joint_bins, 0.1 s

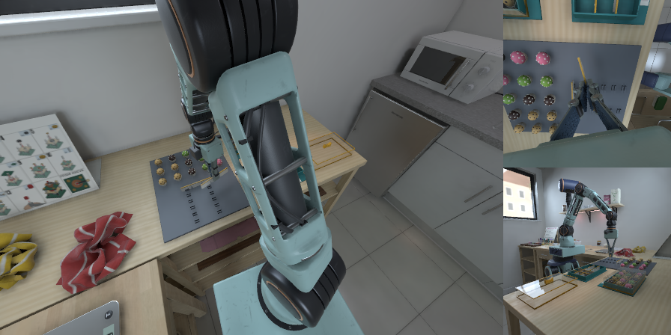R joints -25 21 -15 115 7 44 72, 451 83 85, 1 -1 -100, -92 -39 0, 2. Torso joints 393. Base. Camera -7 108 626, 62 -23 -75, -35 -93 0

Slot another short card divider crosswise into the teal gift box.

138 126 130 131 126 126 101 0 128 128 128 128
